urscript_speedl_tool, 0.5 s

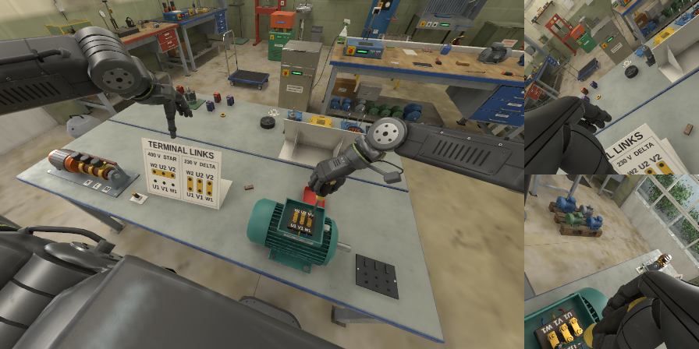R 174 406 280, 3 100 0, -100 3 -6, 21, tips 13 21 104, 18 52 104, 4 56 104, -11 49 101, -23 52 92. L -219 275 412, 0 100 0, -12 0 -99, 81, tips 13 10 103, 18 -89 104, 3 -90 105, -11 -90 102, -24 -88 86. Base. Camera 802, 0 77 64, 100 0 0

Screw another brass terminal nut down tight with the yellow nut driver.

speedl(in_tool([-0.001, 0.007, 0.001, 0.00, 0.03, 1.60]), a=5) # right
rq_move(236) # right
set_thumb([0.000, 0.000, 0.000]) # right
set_index([0.000, 0.000, 0.000]) # right
set_middle([0.000, 0.000, 0.000]) # right
set_ring([0.000, 0.000, 0.000]) # right
set_little([0.000, 0.000, 0.000]) # right
speedl(in_tool([0.000, 0.000, 0.000, 0.00, 0.00, 0.00]), a=5) # left
rq_move(0) # left
set_thumb([0.000, 0.000, 0.000]) # left
set_index([0.000, 0.000, 0.000]) # left
set_middle([0.000, 0.000, 0.000]) # left
set_ring([0.000, 0.000, 0.000]) # left
set_little([0.000, 0.000, 0.000]) # left
set_base([0.000, 0.000, 0.000])
